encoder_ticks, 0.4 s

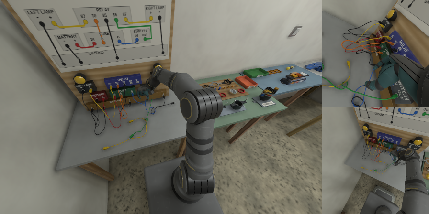R joints 12 21 17 91 31 49 -61, 530 117 186, -7 6 -100, 65 76 0, 25, tips 13 13 104, 13 66 105, 5 37 62. Torso joints 518. Base. Head -15 48. Camera 16 139 668, 65 -17 -74, -26 -97 0
2181,2287,2244,3082,2399,2611,1352,25,13,13,104,13,66,105,5,37,62,518,0,0,2048,1878,2595

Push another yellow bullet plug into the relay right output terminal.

2172,2290,2253,3156,2502,2550,1489,26,13,13,104,13,66,105,5,37,62,518,0,0,2048,1879,2595
